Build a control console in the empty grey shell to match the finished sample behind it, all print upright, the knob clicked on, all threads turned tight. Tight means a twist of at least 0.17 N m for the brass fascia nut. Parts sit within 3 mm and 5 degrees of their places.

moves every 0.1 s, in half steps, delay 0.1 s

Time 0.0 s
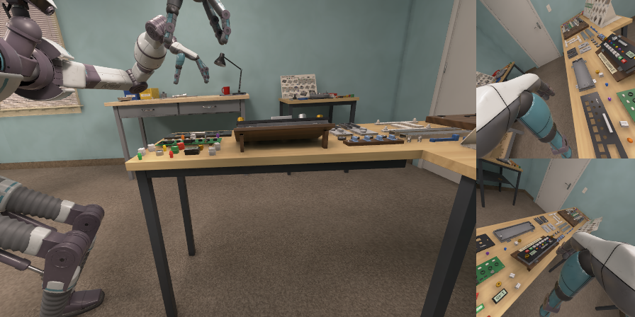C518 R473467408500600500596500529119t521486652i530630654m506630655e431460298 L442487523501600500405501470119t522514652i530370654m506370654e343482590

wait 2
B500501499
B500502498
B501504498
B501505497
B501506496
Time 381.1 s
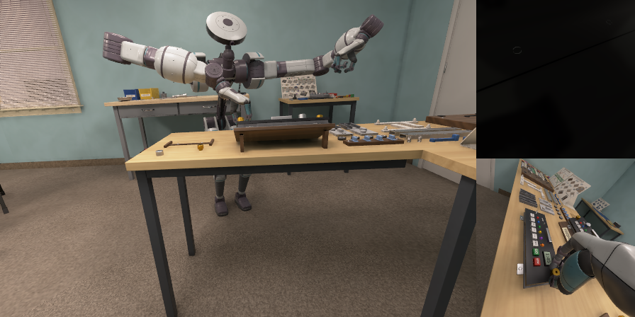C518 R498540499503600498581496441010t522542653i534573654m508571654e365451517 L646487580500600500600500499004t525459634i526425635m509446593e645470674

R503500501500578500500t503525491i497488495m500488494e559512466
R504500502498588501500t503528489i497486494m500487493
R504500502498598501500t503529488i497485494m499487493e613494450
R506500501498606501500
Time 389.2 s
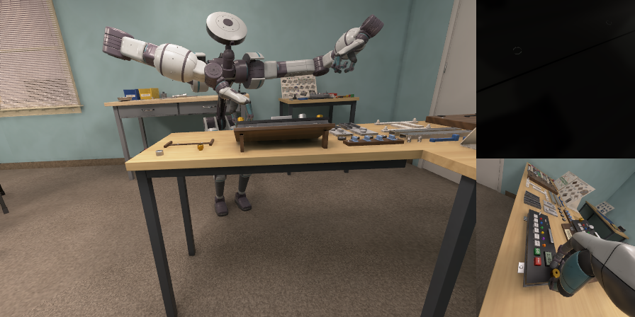C518 R499540499503600498586496450021t521537653i534578654m509578654e366446517 L646487580500600500600500499004t525459634i526425635m509446593e645470674

Ri500496500m500496500
Rt500498500i500496500m500496500
Ri500496500m500496500
Rt501508498i499497499m500497498
Rt502521494i498492497m500492496
Rt503532489i497487494m499487493
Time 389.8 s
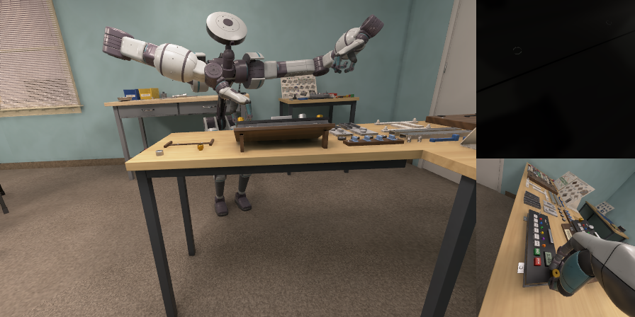C518 R499540499503600498586496450015t521537653i534573655m509573655e366446517 L646487580500600500600500499004t525459634i526425635m509446593e645470674

hold
R500500500500508500500i498486494m499486493e496518498
R500500500500530500500e497532492
R502500499500554500500t503527490i498487495m499486494
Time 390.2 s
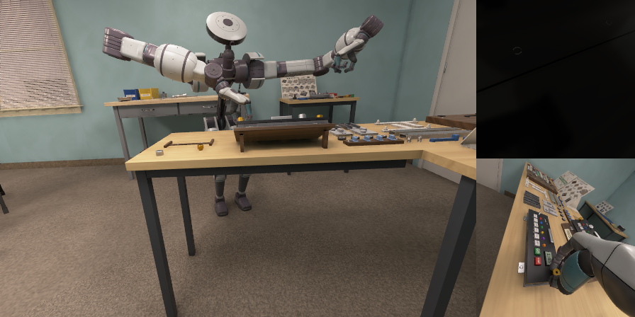C518 R499540499503600498585496448010t522542652i533572654m509573654e366448517 L646487580500600500600500499004t525459634i526425635m509446593e645470674

R502500499497572499500
R503500501497582499500t503529488i497487495e568506462
R502500499500592500500t503529489
R503500498500602500500e625498450
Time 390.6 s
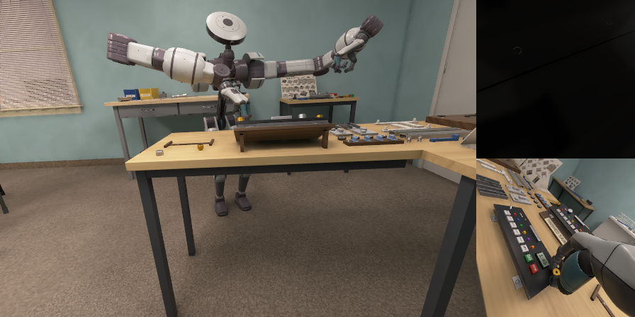C518 R499540499502600497550496413009t522542652i534572654m508572654e374453511 L646487580500600500600500499004t525459634i526425635m509446593e645470674

R503502498499610503500
R503500498499614506500e642506456
R503502498500614504500e639498469
R502502499500612504500e636444488 Le500502500
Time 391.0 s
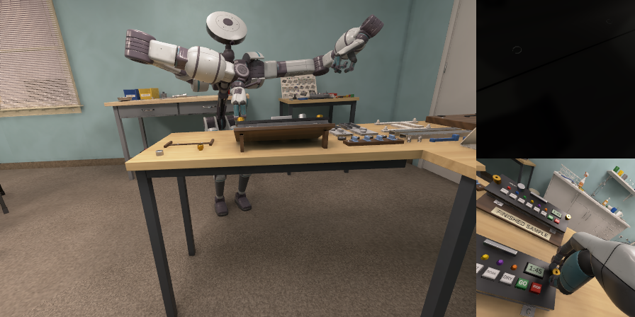C518 R499540499501600497482497402009t522542653i534572654m508572654e400454501 L646487580500600500600500499004t525459634i526425635m509446593e645470674

R501502497500612504500e624424502
R501500497500614504500e593470501
R500500496500616504500
R498500497502616503500e525534491
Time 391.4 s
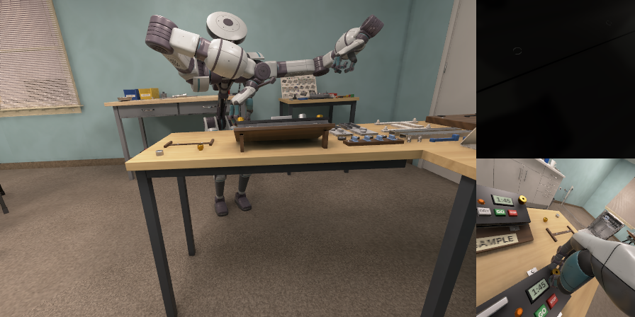C518 R499540499498600498414497448009t522542652i534572654m508572654e423445500 L647487580500600500600500499004t525459634i526425635m509446593e646470674

R498500497503616501500
R499502498503616501500e485526495
R496500498503616501500
R497500499502616499500
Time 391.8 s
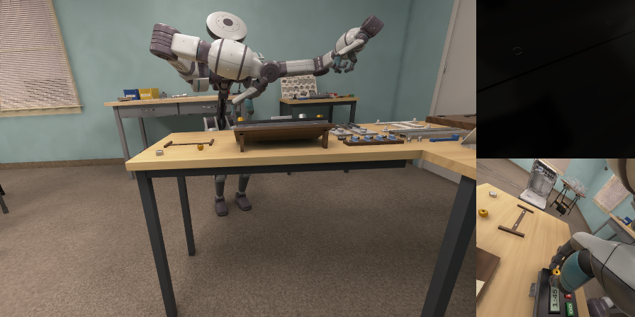C518 R499540498497600501409496542009t522542653i534572654m508572654e425452499 L646487580500600500600500499004t525459634i526425635m509446593e645470674

R497500499502616499500t502529488m500486493e427514504
R497500499503616498500
R497500499502616496500
R497500499502618496500e385502523
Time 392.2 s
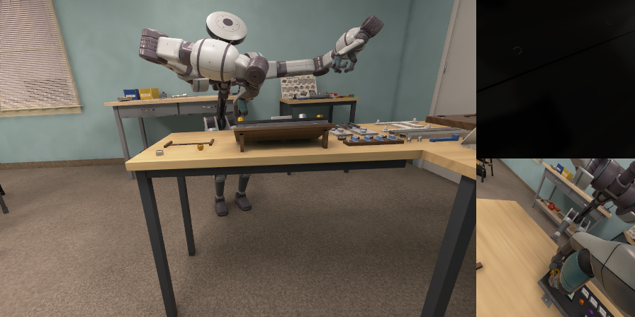C518 R499540498498600503474496596009t522542652i534572654m508572654e411456499 L646487580500600500600500499004t525459634i526425635m509446593e645470674

R497500499501618497500
R497500499501616497500
R497500499500612496500
R499500498500606496500e407464547
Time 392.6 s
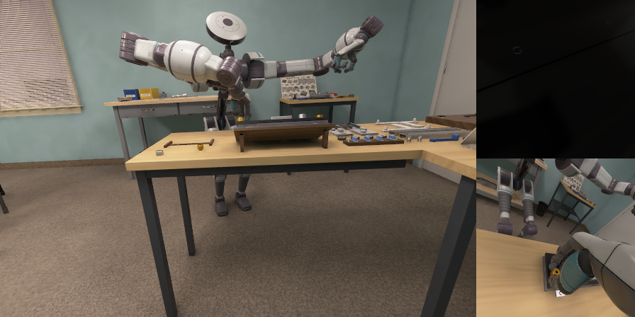C518 R498540498500600503557498582009t522543652i534572654m509573654e387455505 L646487580500600500600500499004t525459634i526425635m509446593e645470674

R500500500499594494500
R500500500499576494500e449470535
R501500497500554496500e464490522
R501500497501526497500
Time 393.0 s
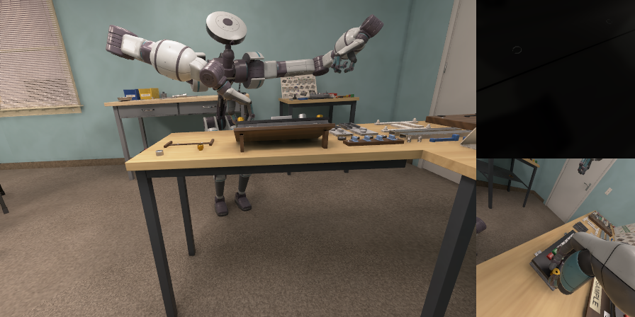C518 R498540499503600501596497526009t522542652i534572654m509573654e372446514 L646487580500600500600500499004t525459634i526425635m509446593e645470674

hold
hold
hold
R500500500500500500500
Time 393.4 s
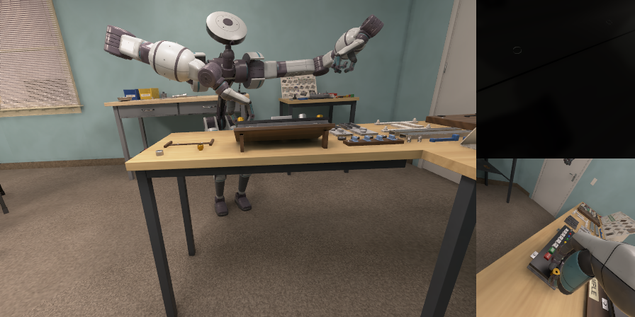C518 R498540499504600501599496515009t522543652i534572654m509573654e369446515 L646487580500600500600500499004t525459634i526425635m509446593e645470674

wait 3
Rt501520493i498490497m500490496
Rt500506498i499497499m500497499
Rt500499500i500501500m500501500
hold
Ri500501500
Rt500500499m500501500
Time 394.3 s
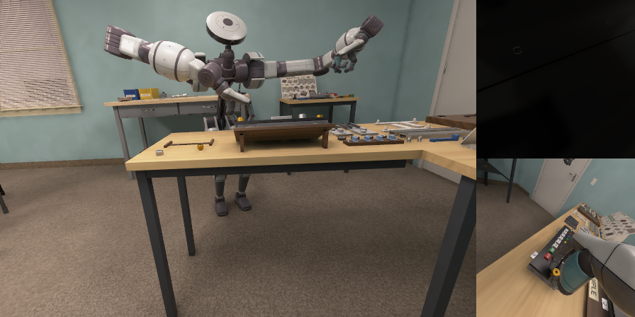C518 R498540499504600501599496515014t522540653i535574654m509575654e369446515 L646487580500600500600500499004t525459634i526425635m509446593e645470674

Rt500497500i500503500m500503500
Ri500503500m500504500
Rt500497500i500503499m500503499
Rt500499500i500502500m500502500
R500500500500494500500i499501500
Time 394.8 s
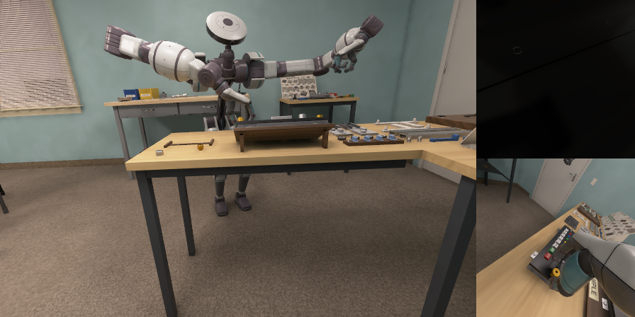C518 R498540499504600501599496515020t521537652i535577654m509578654e369446515 L646487580500600500600500499004t525459634i526425635m509446593e645470674

R502498499499474498500t500500501i499501501
R501494497500452500500
R501492497500432500500
R502492499500418500500i500501500
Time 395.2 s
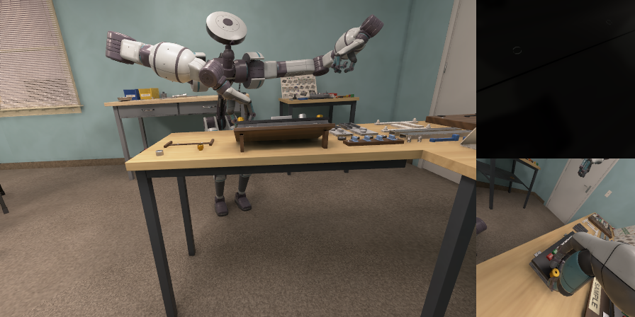C518 R498539498504600501592496540021t521537653i534578655m509579654e370451513 L646487580500600500600500499004t525459634i526425635m509446593e645470674

R503492501501406502500e582526458
R503492501501394502500e608514454
R504494500499386503500e619510456
R504500500500384504500
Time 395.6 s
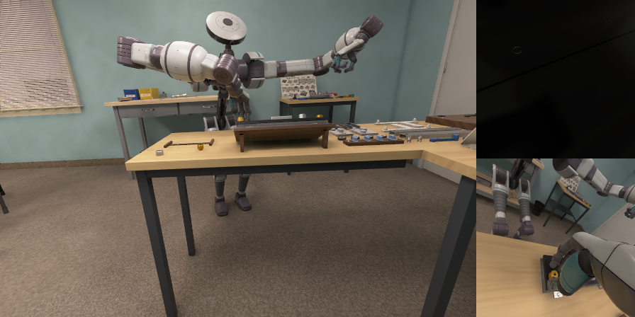C518 R498537499504600503541496591022t521537653i534579654m509579654e385458505 L646487580500600500600500499004t525459634i526425635m509446593e645470674

R504500500500384504500e623498470
R503500501499384506500
R503498501496384505500e603482487
R503498501498384504500
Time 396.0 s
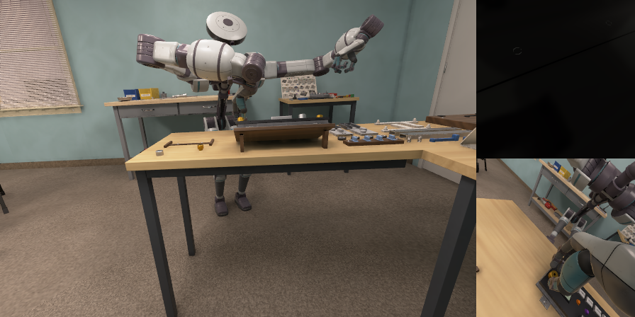C518 R499538498500600505457496590022t521537653i534579654m509579654e409459499 L646487580500600500600500499004t525459634i526425635m509446593e646470674

R503498501498384504500e567478498
R502500503496384505500
R501500502495384503500e528470504
R501500502497384502500
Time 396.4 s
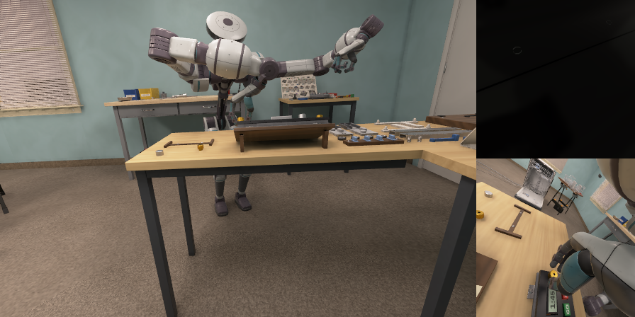C518 R499537499497600503403496525022t521537653i534579654m509579654e423455498 L646487580500600500600500499004t525459634i526425635m509446593e645470674

R499498503497384502500e490462506
R499500503496384500500
R498498501497384499500e446460512
R498498501497384499500
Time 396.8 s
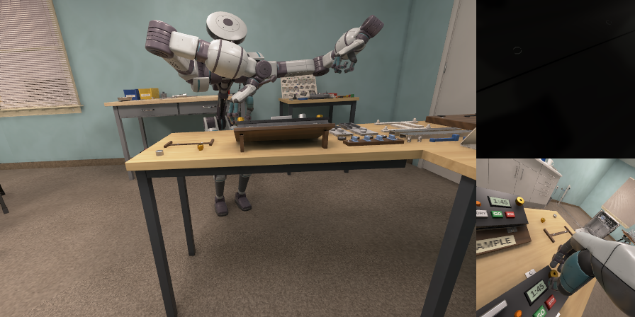C518 R499538499496600499419496442022t521537653i534579654m509579654e421449499 L647487580500600500600500499004t525459634i526425635m509446593e645470674

R497498502497384499500e400468521
R497498502499384498500
R496498500501384497500e358496537
R496502500500386496500e356504546
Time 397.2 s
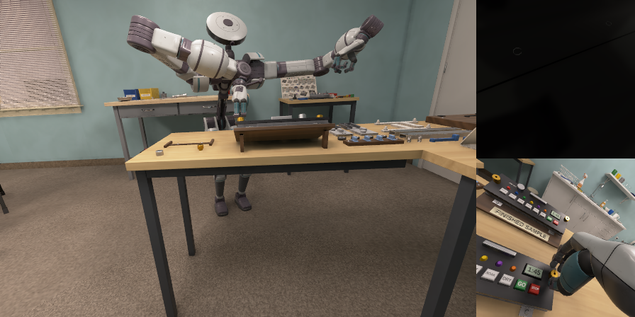C518 R499538499497600497492496400022t521537653i534579654m509579654e402443504 L647487580500600500600500499004t525459634i526425635m509446593e646470674

R496506500500392496500
R496508500501400494500
R497508499502410496500
R499506498502426496500e438520529
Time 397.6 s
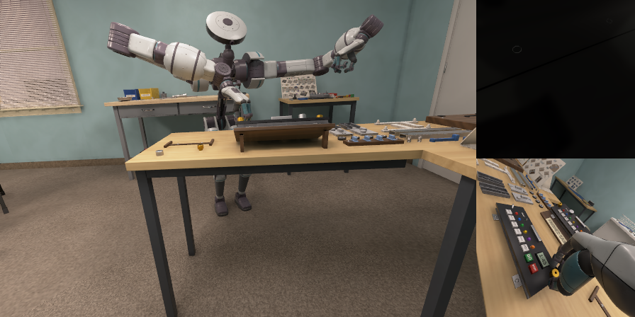C518 R499539499500600497565497424022t521537653i534579654m509579654e375444513 L646487580500600500600500499004t525459634i526425635m509446593e645470674

R501504497501446494500e455530519
R501502497501472494500
R499500498
hold
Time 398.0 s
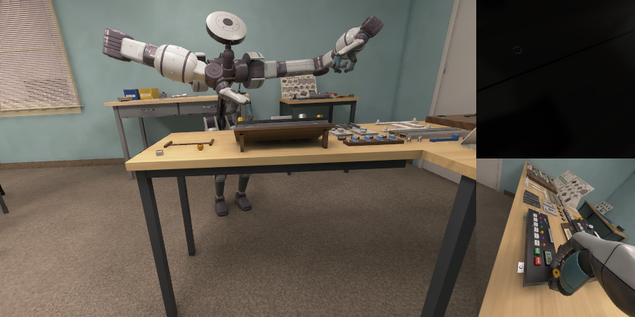C518 R499540499503600497586496449022t521537653i534579654m509579654e366448517 L646487580500600500600500499004t525459634i526425635m509446593e645470674

hold
R500500500500500500500t500503500i500498500m500498500
Rt500505500i500496500m500495500
Rt500505500i500496500
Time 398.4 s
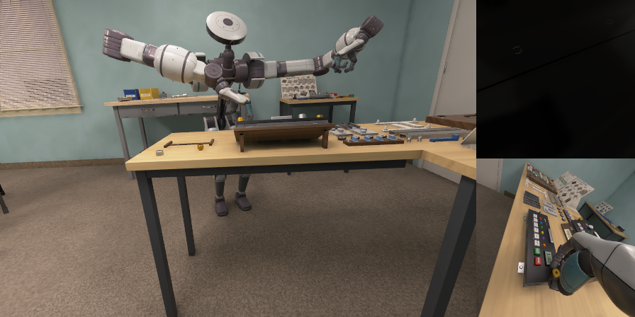C518 R499540499504600498586496449021t521537653i534579654m509579654e366448517 L646487580500600500600500499004t525459634i526425635m509446593e645470674

Rt500500499i500495500m500495500
Rt500499500i500495500m500495500
Ri500495500m501500500
Rt501510498i499498499m500497498
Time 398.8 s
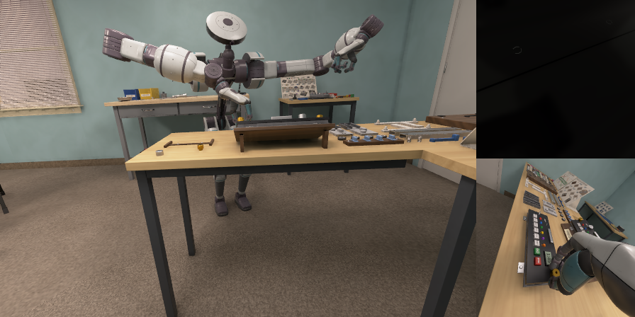C518 R499540499504600498586496449015t521539653i534574655m509574655e366448517 L646487580500600500600500499004t525459634i526425635m509446593e645470674

Rt502523493i498493497m499492496
Rt503530489i498490495m499488494
Rt502523492i498491496m499490495
R502500499500506500500t503523492i498490496m500489495
R502500499500528500500t503526491i497488496m499488495
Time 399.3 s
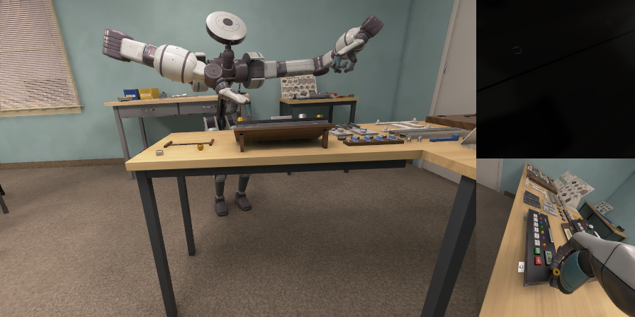C518 R498540499503600498586496449011t521542653i534573654m509573654e366448517 L646487580500600500600500499004t525459634i526425635m509446593e645470674

R503498501500550500500t503529489i498486495m499487494
R503500501500570500500t504531488i497485495m499486494
R503500501500582500500e566504463
R504498500498590501500
